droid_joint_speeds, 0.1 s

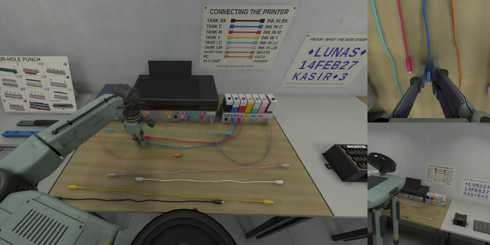R joints -79 93 89 110 -93 -90 -111, 655 193 34, 0 0 -100, -98 18 0, 11. Torso joints 618. Base. Head 0 45. Camera 238 0 569, 71 0 -71, 0 -100 0

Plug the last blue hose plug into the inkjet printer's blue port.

[0.30, 0.16, -0.27, -0.02, -0.24, -0.19, 0.84, 1.00, 0.007, 0.000, 0.000, 0.00, 0.00, 0.00]
